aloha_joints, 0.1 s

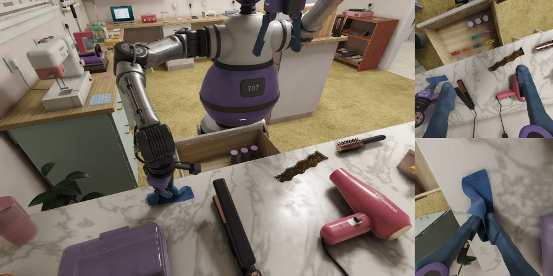R joints 97 43 -117 59 108 -84 -49, 574 -422 213, -17 0 -99, 87 -48 -15, 2. L joints 130 -5 -99 62 -49 99 -113, 439 -72 537, 0 0 -100, 0 100 0, 100. Torso joints 130. Camera 971 -383 694, -78 16 -61, 23 97 -3
[2.267, -0.088, -1.721, 1.082, -0.862, 1.720, -1.969, 1.00, 1.695, 0.748, -2.037, 1.033, 1.886, -1.465, -0.854, 0.02, 0.130]

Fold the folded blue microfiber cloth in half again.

[2.266, -0.088, -1.721, 1.082, -0.862, 1.720, -1.969, 1.00, 1.694, 0.745, -2.035, 1.030, 1.889, -1.467, -0.771, 0.00, 0.130]
